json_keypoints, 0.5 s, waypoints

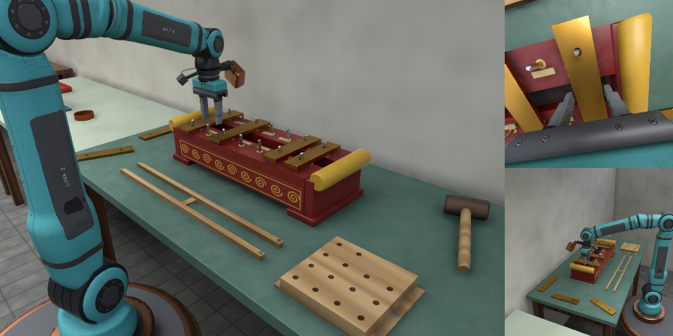R 557 173 891, 0 0 -100, -7 100 0, 55. Camera -94 -809 1280, 57 70 -43, 76 -65 -3
{"arm": {"points": [557.0, 173.2, 1011.5, 559.5, 135.6, 891.5, 554.5, 210.4, 891.4]}}

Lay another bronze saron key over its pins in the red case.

{"arm": {"points": [556.3, 193.2, 1035.7, 558.3, 155.5, 915.8, 553.4, 230.2, 915.6]}}
